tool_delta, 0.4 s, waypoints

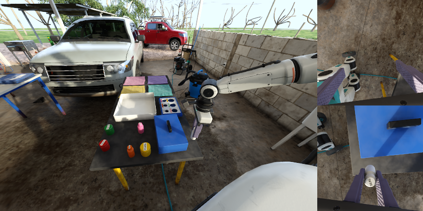R 190 450 356, 0 100 0, 11 0 99, 27. L -401 237 -21, 0 100 0, -48 0 88, 128. Base. Head -29 37. Camera 575, 0 61 80, 100 0 0

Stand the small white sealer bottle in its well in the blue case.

R499500457500500500494 L500500500500500500500 E500501
